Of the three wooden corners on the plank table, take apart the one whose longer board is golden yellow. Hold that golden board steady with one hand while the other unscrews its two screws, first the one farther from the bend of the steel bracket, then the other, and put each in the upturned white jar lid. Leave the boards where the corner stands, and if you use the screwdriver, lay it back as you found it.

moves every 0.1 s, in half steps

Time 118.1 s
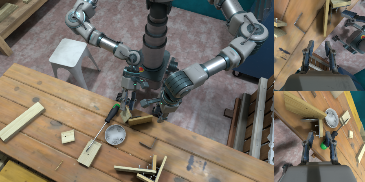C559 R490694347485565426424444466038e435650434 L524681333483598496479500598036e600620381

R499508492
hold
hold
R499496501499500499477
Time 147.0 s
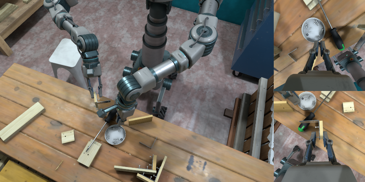C559 R457682358509578438402496480021e407646458 L484688329481597487455503589005e560625384

L489508467493470517500
L487518467491470516500
L487522470492472515500
L492514485495482509500
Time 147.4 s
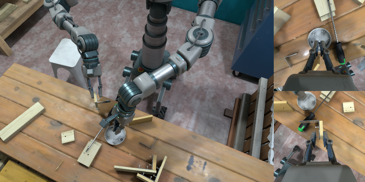C559 R457682358509578438402496480021e407646458 L481692320473593475433500575005e557629385

L500502497
hold
hold
hold
hold
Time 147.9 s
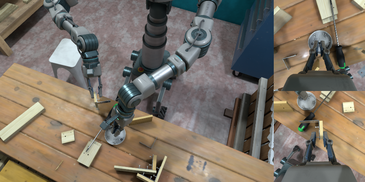C559 R457682358509578438402496480021e407646458 L480693319472592473431500573005e557629385

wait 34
L502498504
L498514506
L493530507
L495528506
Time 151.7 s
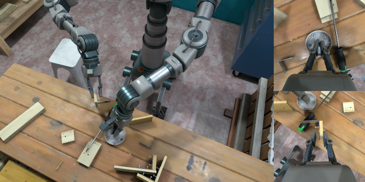C559 R457682358509578438402496480021e407646458 L479697320472592474432500573005e555632386

L500514503
L504504504
L504498504499500501508
L504496504
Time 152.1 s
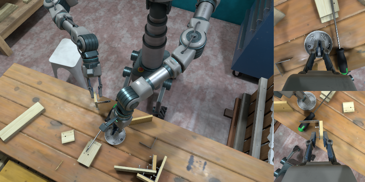C559 R457682358509578438402496480021e407646457 L479700320472592473431500573009e554633387

hold
hold
hold
hold
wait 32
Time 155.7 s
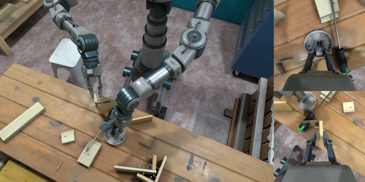C559 R457682358509578438402496480021e407646458 L479700320472592473432500573014e554633387

L506466505
L510436506
L525426508501504499500
L540434509503510497500
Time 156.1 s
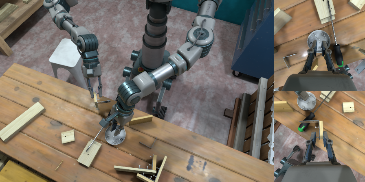C559 R457682358509578438402496480021e407646457 L481689321472592474432501574014e560627384

L563446508504516496500
R508496499 L584460513505520491500e573472484
R536496486 L598472525505522491500
R565496469 L601482536507522493500
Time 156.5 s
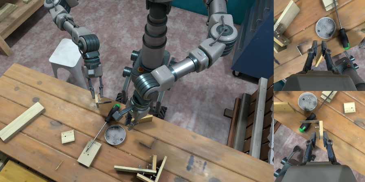C559 R458682357509578438402496480021e409646455 L494681323474594478441502581014e579621380

R578496463 L603488541507522493500
R579496465 L602490542505522491500
R575496467 L602490542505522491500
R569498465 L602490542506522490500
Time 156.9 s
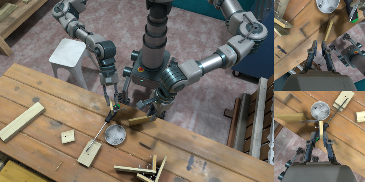C559 R476682348509578439402495480021e421648443 L519679332477596486457503590014e601618381

R555506466 L600490544508522491500
R538512467 L599490542508522491500
R527516473 L599490542505522491500
R517516483 L592490541505520491500
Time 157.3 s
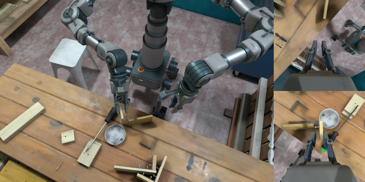C559 R486685340509578439402495480021e431648436 L541677340481598493473502596014e620617388

R508510494 L556494528505512494500
L518496510
L499498501501502499500
hold
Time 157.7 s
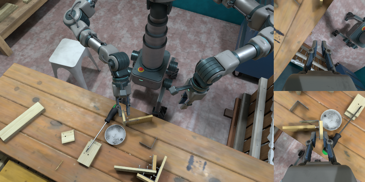C559 R487687339509578438402495480021e433649435 L549676343483598496479500598014e625617390

hold
hold
R497494503 L497496503
R496494504
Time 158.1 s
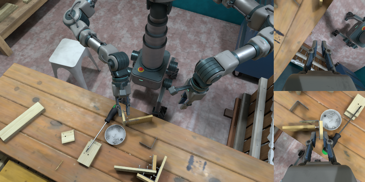C559 R487687339509578438402495480021e433649435 L548677343483598496479500598014e625617390

hold
hold
hold
L499496501
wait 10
R504502504500502500500
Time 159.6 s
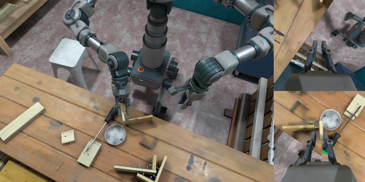C559 R487687339509578438402495480021e432649435 L548676343483598496479500598014e625617390

R507508504500504500500
R506512505
R502510507
R503508508
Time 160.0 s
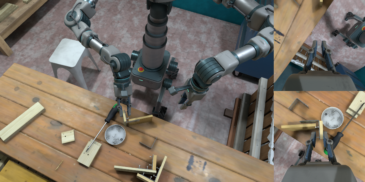C559 R488689339508578438402495481021e434650435 L548676343483598496479500598014e625617390

R506506508
R512506508
R513506506
R509504505
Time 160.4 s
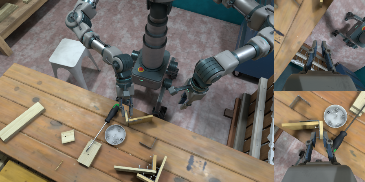C559 R490692340508578438402495481021e435652435 L548676343483598496479500598014e625617390

R504504504
R502504504
R502506504
hold
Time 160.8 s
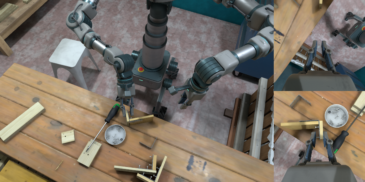C559 R491693341508578438402495482021e435652435 L548676343483598496479500598014e625617390

hold
hold
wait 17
R500506503503500500511
hold
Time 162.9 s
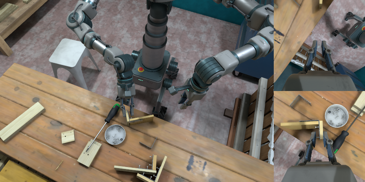C559 R491693341507578438402495481021e435652435 L548676343483598496479500598014e625617390

hold
R500498503499500499500
hold
hold
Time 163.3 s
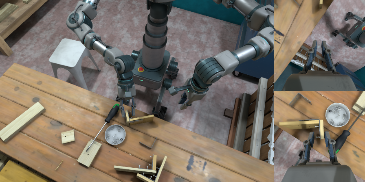C559 R491694341508578438402495481032e435653435 L548676343483598496479500598014e625617390

hold
hold
hold
R497478516
R493458532
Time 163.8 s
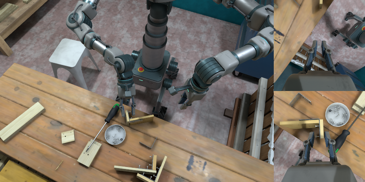C559 R491694341508578438402495481032e434652436 L548676343483598496479500598014e625617390

R494442540
R493434544
R492424549
R492418552
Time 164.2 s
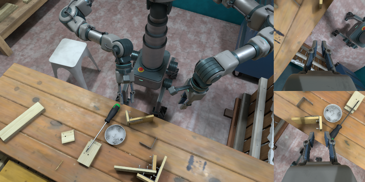C559 R490681350508578438402495481032e427647438 L548676343483598496479500598014e625617390

R492414552
R492418549
R493448532
hold
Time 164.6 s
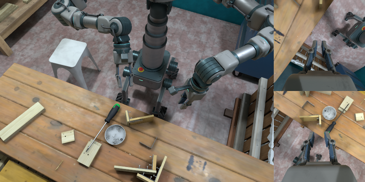C559 R489663361508578438402495481032e422641439 L548676343483598496479500598014e625617390

hold
hold
hold
hold
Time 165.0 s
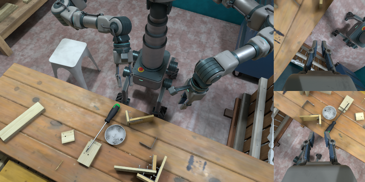C559 R489663361508578438402495481032e422641439 L548676343483598496479500598014e625617390

hold
hold
hold
hold
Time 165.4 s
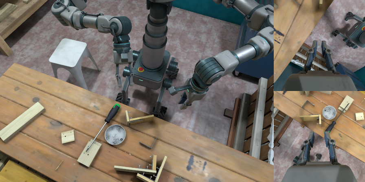C559 R489663361508578438402495481032e422640439 L548676343483598496479500598014e625617390

hold
hold
hold
hold
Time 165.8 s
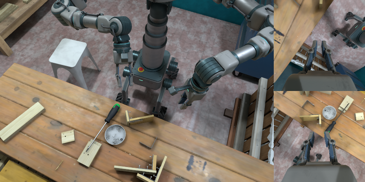C559 R489663361508578438402495481032e422640439 L548676343483598496479500598014e625617390

done
